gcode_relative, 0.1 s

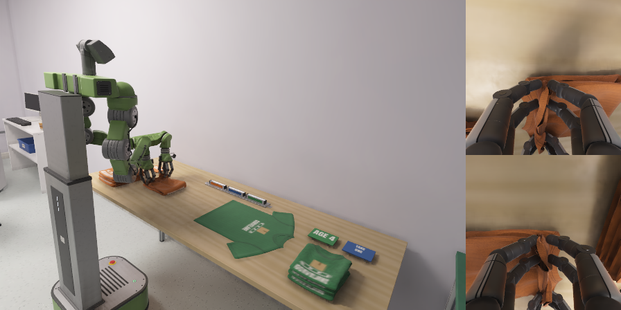R 333 -25 38, 10 0 -100, 1 100 1, 10, tips 18 -14 146, 18 12 145, -18 13 145, -18 -12 145. L 476 -25 40, -11 -17 -98, 1 -99 17, 8, tips 19 14 145, 18 -10 145, -18 -12 145, -18 12 145. Base. Camera -656 -1421 733, 77 57 -29, 61 -79 6

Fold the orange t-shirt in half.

T1 G91 G1 X-0.5 Y1.6 Z0.1 A0.7 B0.4 C0.5 S49.1
T1 M100 (middle) 0.0 2.5 0.3
T1 M100 (ring) 0.0 -3.2 -0.3
T2 G91 G1 X-0.3 Y2.6 Z0.1 A0.1 B-0.5 C0.0 S49.0
T2 M100 (thumb) 0.0 1.0 0.2
T2 M100 (middle) 0.0 -2.4 0.3
T2 M100 (ring) 0.0 1.4 0.1
